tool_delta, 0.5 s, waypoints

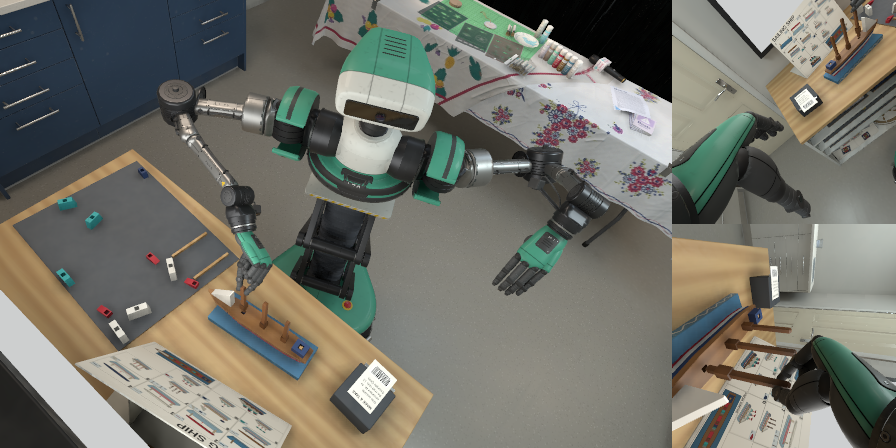R -59 935 442, -32 66 -69, 89 -4 -45, 0, tips 15 36 124, 16 56 126, 7 45 63, -10 43 56, -22 42 51. L 557 782 472, 0 100 0, 70 -1 72, 96, tips 15 12 123, 21 -106 124, 4 -106 125, -13 -107 122, -28 -104 102. Base. Camera 1146, 14 81 57, 98 -17 0

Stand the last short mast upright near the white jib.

R512499511500500500501t501510497i502491497m500499501r500500500l500500501 L500500500 B500500500
